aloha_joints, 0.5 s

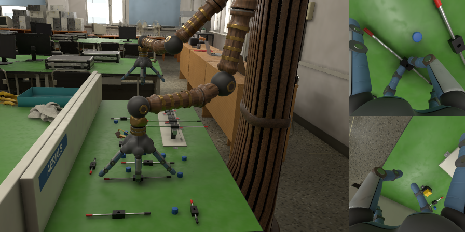R joints -14 41 78 83 -40 -92 -152, 604 -560 164, 0 0 -100, 0 100 0, 39, tips 0 -30 179, 145 0 157, 0 29 179, -145 0 159. L joints 8 5 28 85 -2 -89 63, 487 513 19, 0 0 -100, 16 -99 0, 15, tips 0 17 178, 140 0 163, 0 -18 178, -140 0 163. Torso joints 636. Base. Camera 339 1572 624, 1 -95 -31, -100 -3 4
[0.137, 0.081, 0.497, 1.484, -0.037, -1.548, 1.104, 0.08, 0.000, 0.017, 0.178, 0.140, 0.000, 0.163, 0.000, -0.018, 0.178, -0.140, 0.000, 0.163, -0.246, 0.723, 1.366, 1.443, -0.702, -1.609, -2.657, 0.20, 0.000, -0.030, 0.179, 0.145, 0.000, 0.157, 0.000, 0.029, 0.179, -0.145, 0.000, 0.159, 0.636, 0.000, 0.000, 0.000]

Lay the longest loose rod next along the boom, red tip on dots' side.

[0.091, 0.016, 0.458, 1.640, -0.007, -1.647, 1.111, 0.00, 0.000, -0.021, 0.147, 0.129, 0.000, 0.170, 0.000, 0.035, 0.127, -0.129, 0.000, 0.170, -0.246, 0.723, 1.366, 1.445, -0.701, -1.610, -2.658, 0.20, 0.000, -0.030, 0.179, 0.146, 0.000, 0.157, 0.000, 0.029, 0.179, -0.146, 0.000, 0.158, 0.636, 0.000, 0.000, 0.000]
